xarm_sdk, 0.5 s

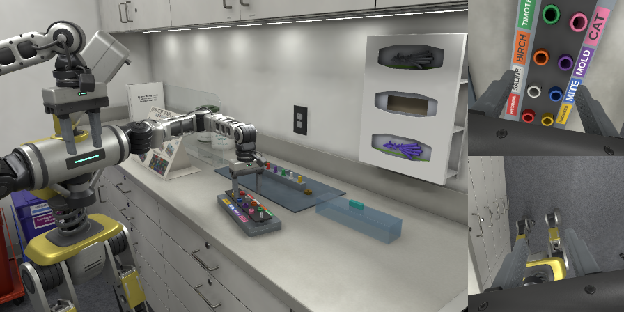R 369 -135 406, 0 0 -100, 0 -100 0, 47. L 342 437 88, 1 0 -100, -48 -88 0, 74. Base. Camera 1080 -510 610, -61 73 -31, 77 63 -4
right.set_servo_cartesian([369.4, -135.2, 406.1, 180.0, 0.0, 0.0])
right.set_gripper_position(360)
left.set_servo_cartesian([342.3, 437.4, 88.1, -179.9, -0.6, -28.4])
left.set_gripper_position(573)
base.move(0.0, 0.0, 0.0)

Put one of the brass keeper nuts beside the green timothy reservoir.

right.set_servo_cartesian([369.3, -135.1, 406.2, 180.0, 0.0, 0.0])
left.set_servo_cartesian([366.9, 541.4, 112.3, -179.6, -9.3, -16.4])
left.set_gripper_position(356)
